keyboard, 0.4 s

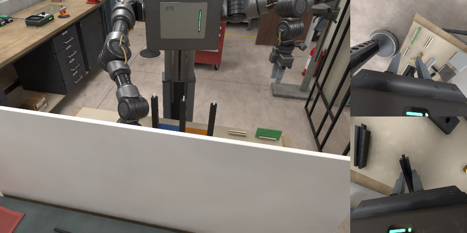R -155 801 687, 0 100 0, 83 0 56, 19. L 432 539 956, 0 100 0, 4 0 -100, 40. Base. Camera 1722, 1 62 79, 100 -1 0

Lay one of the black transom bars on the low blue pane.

R> d30 r74 w46 q10 x19
